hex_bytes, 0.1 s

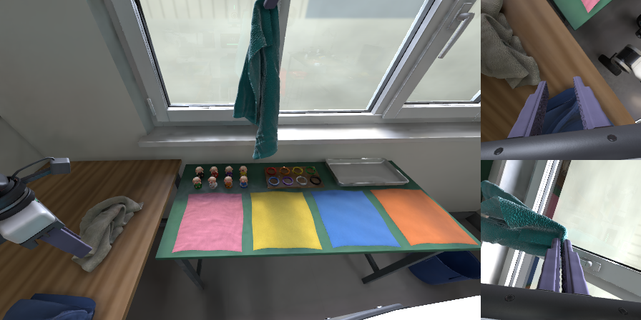R 62 -29 465, -27 58 77, -19 -82 54, 4. L -381 398 145, 0 100 0, 88 0 -48, 40. Base. Head -12 42. Camera 1370, 0 67 74, 100 0 0

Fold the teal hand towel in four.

807802804800800800FD67F97FF800800800800B087F58007ED800800
